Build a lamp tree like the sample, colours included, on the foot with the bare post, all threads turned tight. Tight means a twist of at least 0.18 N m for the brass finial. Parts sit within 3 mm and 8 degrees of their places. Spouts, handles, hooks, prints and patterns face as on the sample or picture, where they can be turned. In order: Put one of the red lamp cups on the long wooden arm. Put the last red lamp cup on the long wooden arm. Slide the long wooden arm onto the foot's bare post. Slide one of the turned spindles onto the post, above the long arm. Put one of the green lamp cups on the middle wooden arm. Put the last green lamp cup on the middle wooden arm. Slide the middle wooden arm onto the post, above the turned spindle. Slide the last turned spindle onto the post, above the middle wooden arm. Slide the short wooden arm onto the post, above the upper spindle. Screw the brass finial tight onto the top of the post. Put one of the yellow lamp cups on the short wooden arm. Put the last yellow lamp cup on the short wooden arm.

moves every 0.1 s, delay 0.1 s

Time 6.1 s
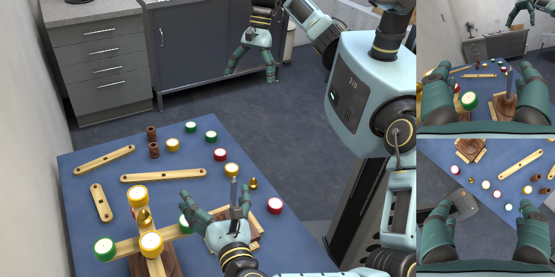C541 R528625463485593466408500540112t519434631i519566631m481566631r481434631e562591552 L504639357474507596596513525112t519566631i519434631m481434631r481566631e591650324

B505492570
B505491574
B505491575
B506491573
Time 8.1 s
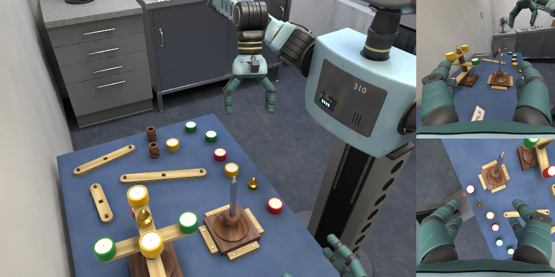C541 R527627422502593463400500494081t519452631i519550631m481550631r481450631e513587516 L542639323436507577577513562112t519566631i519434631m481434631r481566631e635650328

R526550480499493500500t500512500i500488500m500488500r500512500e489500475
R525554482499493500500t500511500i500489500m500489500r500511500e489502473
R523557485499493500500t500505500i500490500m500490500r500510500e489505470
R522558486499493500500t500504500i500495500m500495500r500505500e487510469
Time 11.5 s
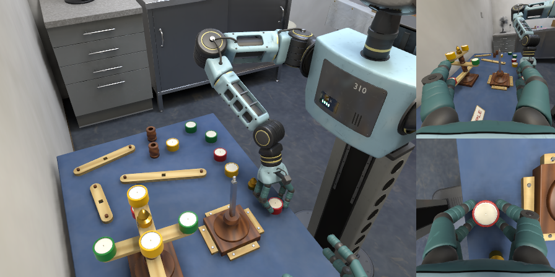C541 R547698405513593465406500465030t519477631i519523631m481523631r481477631e501609478 L542639323436507577577513562112t519566631i519434631m481434631r481566631e635650328

R501499501t500531484i500456472m500456472r500544472
R500495501t500529485m500458473
R499489501t499528486i500458473r500542473
R495480502t499527487
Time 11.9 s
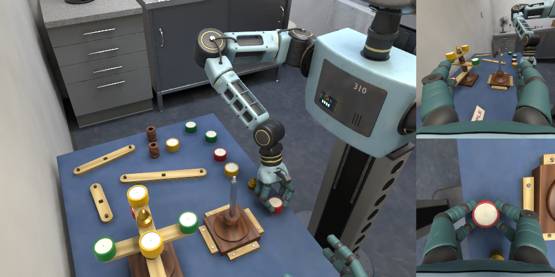C541 R547696404513593465406500465025t519480629i519521630m481521630r481479630e501608478 L542639323436507577577513562112t519566631i519434631m481434631r481566631e635650328

R490474504500501500500r500541474
R478469507501505500500m500459474
R467469510501510500500t499526488i500459475r500540475
R457472512501516499500t499525488m500460475
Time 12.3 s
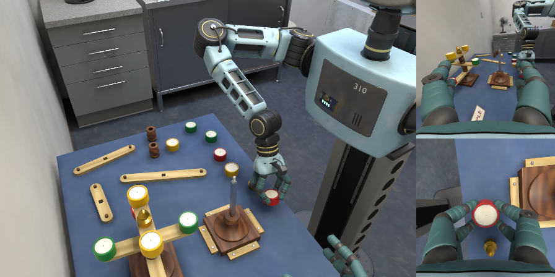C541 R540687406511593465405500470024t519480629i519521630m481520630r481480630e501602486 L542639323436507577577513562112t519566631i519434631m481434631r481566631e635650328

R452478514501520499500
R449485515501522499500e505493533
R447490515502523500500
R446494514502523500500
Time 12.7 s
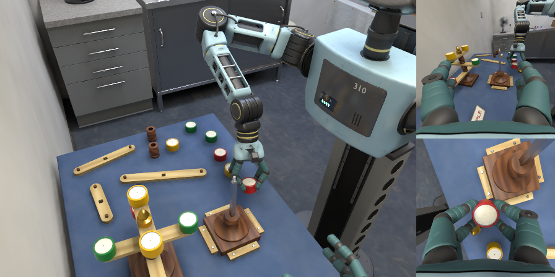C541 R522680411504593464400502495024t520480629i519521630m481520630r481480630e503599499 L542639323436507577577513562112t519566631i519434631m481434631r481566631e635650328

R446496514502524500500t499524489i500460476m500461476r500539476
R446498515502524500500
R446500515502523500500
R447502515501523500500
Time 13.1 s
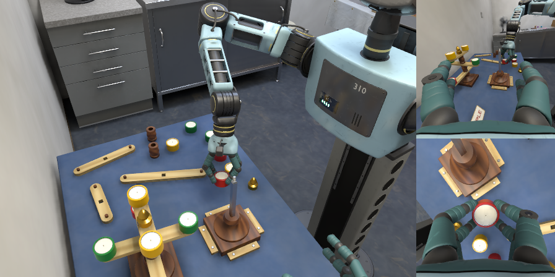C541 R503679416494594466403503524024t520480629i519521630m481520630r481480630e504600506 L542639323436507577577513562112t519566631i519434631m481434631r481566631e635650328

R447503514501523500500
R446504515502524500500e500501501
R446505514502523500500e499500497
R446506514502523500500e498501494
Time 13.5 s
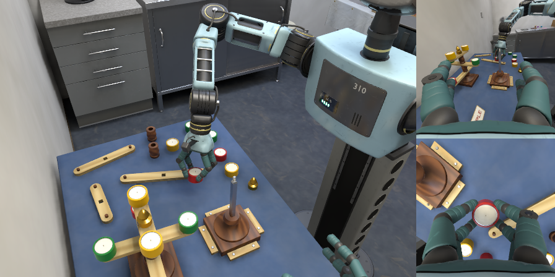C541 R484681421487595471413503550024t520480629i519521630m481520630r481480630e504601508 L542639323436507577577513562112t519566631i519434631m481434631r481566631e635650328

R447506514501523500500e497505493
R447507514501524500500e496512493
R447507514502524500500
R447508514502523500500
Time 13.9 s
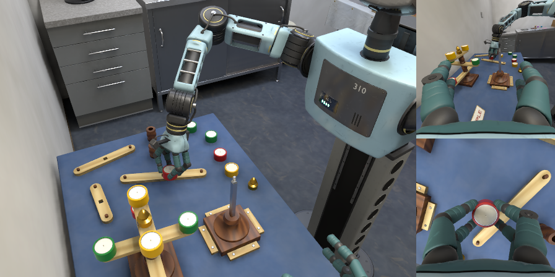C541 R464683427480595477431503572024t520480629i519521630m481520630r481480630e503604505 L542639323436507577577513562112t519566631i519434631m481434631r481566631e635651328

R447508513502523501500
R447510513502523501500
R448510512501524501500
R451509511501523500500i501460475m501461476r501539476
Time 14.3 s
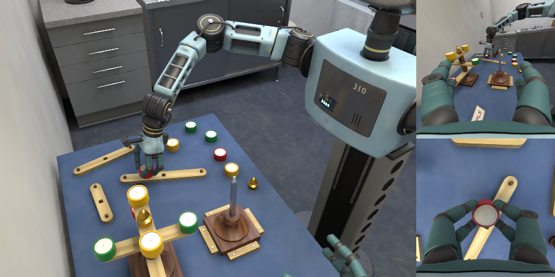C541 R445687432476596486454502589024t520480629i519521630m481520630r481480630e501608498 L542639323436507577577513562112t519566631i519434631m481434631r481566631e635651328

R456508510501523500500
R466507508502520501500
R476505506501516501500
R488502503501510501500
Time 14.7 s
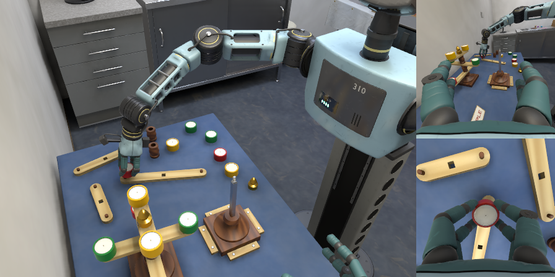C541 R432690435474596494478500598024t520480629i519521630m481520630r481480630e500613488 L542639323436507577577513562112t519566631i519434631m481434631r481566631e635651328

hold
Ri501460475m501461475r501539476
hold
Ri501460475m501461476r501539476
Ri501460475m501461476r501540476
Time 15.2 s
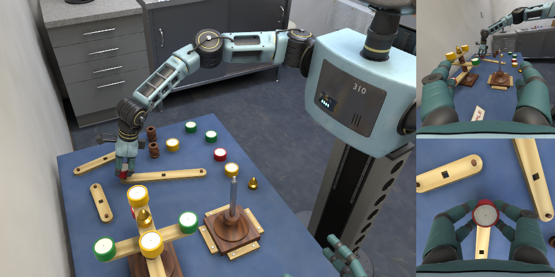C541 R430690435473596495482500598024t520480629i519521630m481520630r481480630e500613487 L542639323436507577577513562112t519566631i519434631m481434631r481566631e635651328

R500499501501500498500i501460474m501461475r501540475
R500499500501500495500i501460474m501461475r501540475
R499499500502500493500i501460474m501461475r501540475
R500500500502500493500t498524489i501460474m501461475r501540475
R501502500i501460474m501460475r501540475
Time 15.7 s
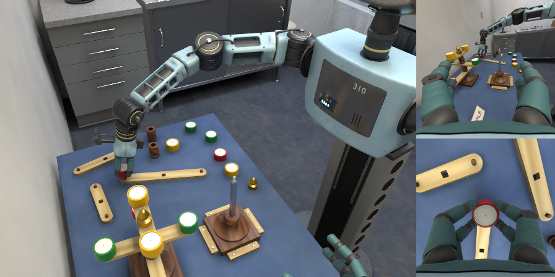C541 R430690435479598497482499598024t520480629i519520630m481520630r481480630e500615481 L542639323436507577577513562112t519566631i519434631m481434631r481566631e635651328

R502505500i501460474m502460475r502540475
R502506501i502460474m502460475r502540475
R501506501i502460474m502460474r502540474
R501506501i502460474m502460474r502540474
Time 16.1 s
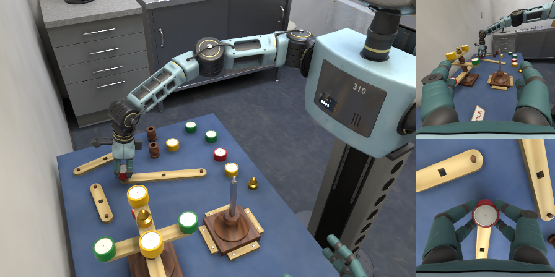C541 R430692435482598498482499598024t519480629i519520630m481520630r481480630e500617480 L542639323436507577577513562112t519566631i519434631m481434631r481566631e635651328

R501506501i502460474m502460474r502540474
R501506501t499525489i502459474m502460474r502540474
R501505501i502459474m502460474r502540474
R501506501i502459474m502460474r502540475
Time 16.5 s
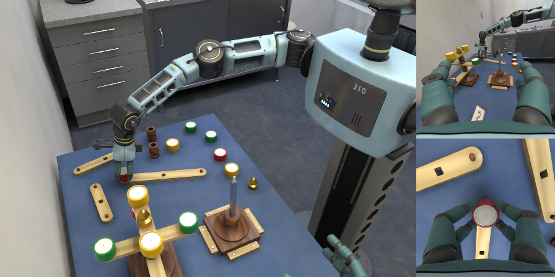C541 R430694435482598498482499598024t519480629i519520630m481520630r481480630e501618479 L542639323436507577577513562112t519566631i519434631m481434631r481566631e635650328

R501507501i502459474m502460474r502540475
R501509501i502460474m502460474r502540475
R501510501t499524489i502460474m502460474r502540475
R501510501i502460474m502460474r502540475
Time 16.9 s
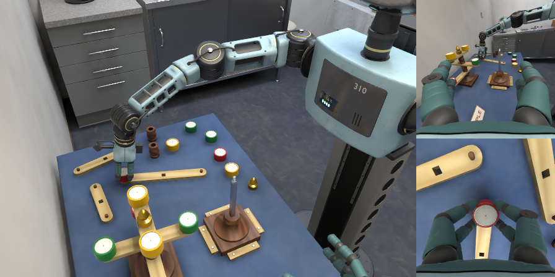C541 R430695435481598498482499598024t519480629i519520630m481520630r481480630e501620478 L542639323436507577577513562112t519566631i519434631m481434631r481566631e635651328

R501509501i502460474m502460474r502540475
Ri502459474m502460474r502540474
R501509501500500499500t499526487r500541474
hold
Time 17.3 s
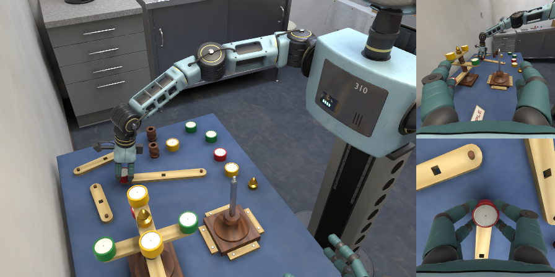C541 R430695435481598498482499598024t519480629i519520630m481520630r481480630e501620477 L542639323436507577577513562112t519566631i519434631m481434631r481566631e635651328

hold
R501505501
R501501501
hold
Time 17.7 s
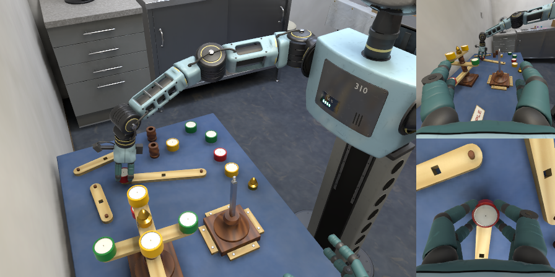C541 R430695435482598498482499598024t520480629i519520630m481520630r481480630e501620477 L542639323436507577577513562112t519566631i519434631m481434631r481566631e635651328

hold
hold
R501501502
R501499501
hold
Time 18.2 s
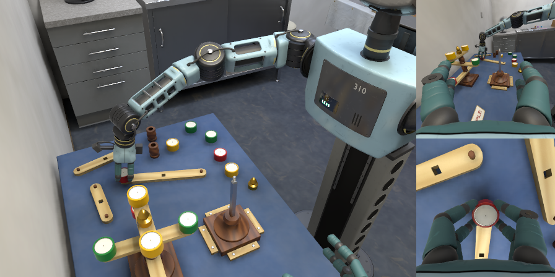C541 R430695435482598498482499598024t520480629i519520630m481520630r481480630e501620478 L542639323436507577577513562112t519566631i519434631m481434631r481566631e635651328

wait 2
R501500502t499519492i500469484m500469484r500531484
R501501502t500506498i500490497m500490497r500510497
Rt500499500i500501500m500501500r500499500
Rt500497500i500503500m500503500r500497500
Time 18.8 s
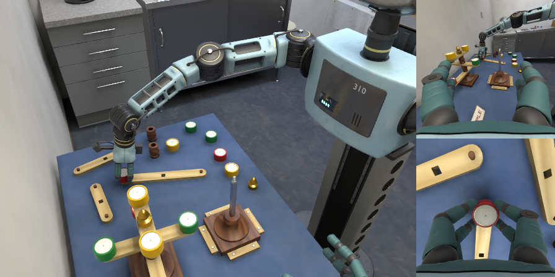C541 R430695435482598498482499598027t520479629i519522630m481521630r481478630e501620478 L542639323436507577577513562112t519566631i519434631m481434631r481566631e635650328

Rt500495500i500506500m500506500r500495500
Rt499489501i500510500m500511500r500490500
Rt499488502i500510501m500511501r500489501
R502498501t499493502i500506501m500507501r500493501
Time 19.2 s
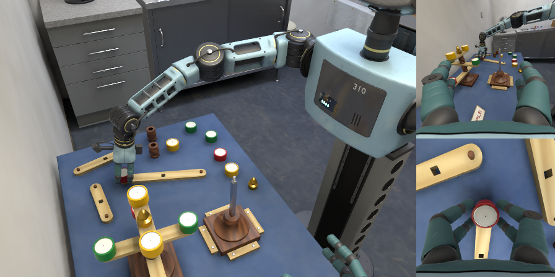C541 R430696435482598498482499598045t519469630i519530630m481530630r481470630e501620478 L542639323436507577577513562112t519566631i519434631m481434631r481566631e635651328

R503494501t499498501
R504490502
R508483504t500501500
R515479506500501500500
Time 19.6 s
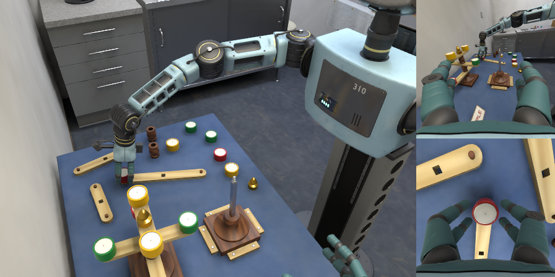C541 R431693435482598498482499598050t518467631i519533631m481533631r481467631e500617481 L542639323436507577577513562112t519566631i519434631m481434631r481566631e635651328

R526476509500505501500
R538477513501510501500
R550480516501516502500
R559484519501520503500
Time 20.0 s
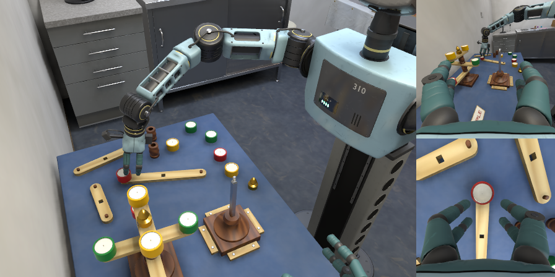C541 R442685439480598500492498600050t519467631i519533631m481533631r481467631e501607495 L542639323437507577577513562112t519566631i519434631m481434631r481566631e635651328

R565489521501523503500
R567492522501524503500e510493538
R567496522501524502500
R566498521501524503500
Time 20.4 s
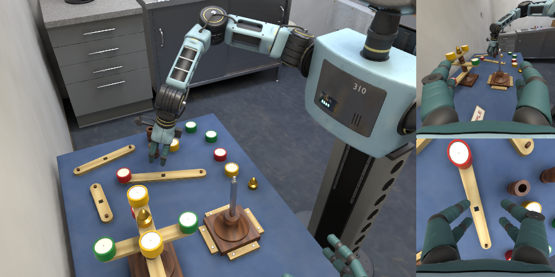C541 R465682446476597507520498598050t519467631i519533631m481533631r481467631e504603509 L542639323437507577577513562112t519566631i519434631m481434631r481566631e635651328

R566501521501524503500
R567504521502524503500
R567507522502525502500e503509511
R565509521502525502500e501511507
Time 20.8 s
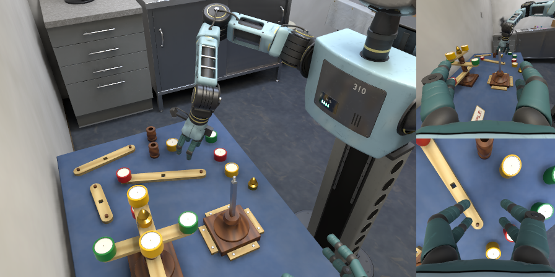C541 R488683452475596515547499588050t519467631i519533631m481533631r481467631e507604516 L542639323437507577577513562112t519566631i519434631m481434631r481566631e635651328

R558510519502524503500e498510499
R549512516502523503500e495506493
R537512512502521503500e494506488
R526511508501517502500e495506488
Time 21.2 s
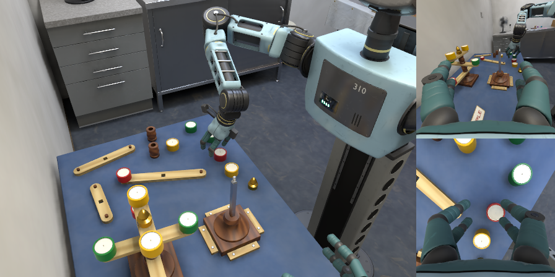C541 R506686458476594523570500572050t519467631i519533631m481533631r481467631e506607515 L542639323436507577577513562112t519566631i519434631m481434631r481566631e635650328

R514508505501511501500e496504493
hold
R502501502
hold
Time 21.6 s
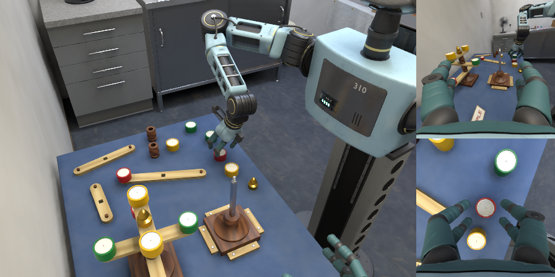C541 R510688459477594526576500565050t519467631i519533631m481533631r481466631e505608514 L542639323436507577577513562112t519566631i519434631m481434631r481566631e635650328

hold
R500508501
R499516501499500499500
R499522502
R498521503
